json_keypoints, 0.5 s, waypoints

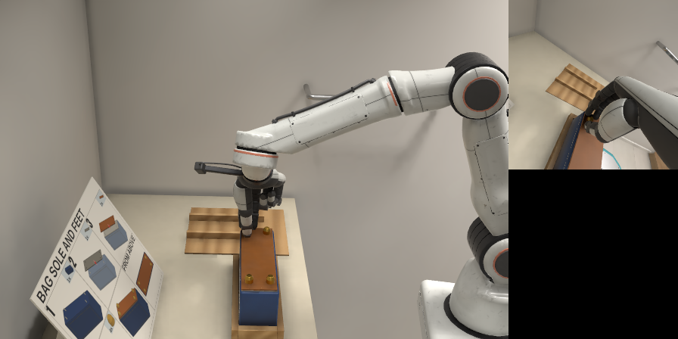R 599 -85 141, 0 0 -100, 8 -100 0, 12, tips 21 50 176, 34 82 178, 9 83 177, -14 58 84, -31 58 76. Base. Camera 431 1059 862, 12 -89 -45, -99 -16 4
{"arm": {"points": [599.8, -84.2, 260.6, 598.2, -68.9, 140.5, 600.8, -100.6, 140.7], "thumb": [20.8, 49.9, 175.9], "index": [33.9, 82.4, 177.6], "middle": [8.6, 83.5, 177.1], "ring": [-13.7, 58.2, 83.9], "little": [-30.8, 58.0, 76.0]}, "base": [0.0, 0.0, 0.000]}

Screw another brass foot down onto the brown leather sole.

{"arm": {"points": [596.0, -85.1, 261.7, 586.4, -77.7, 141.5, 607.8, -94.2, 141.8], "thumb": [21.0, 53.1, 176.5], "index": [33.9, 78.4, 177.8], "middle": [8.6, 81.3, 178.2], "ring": [-13.7, 57.2, 93.9], "little": [-29.8, 55.0, 85.0]}, "base": [-0.2, 0.0, 0.000]}
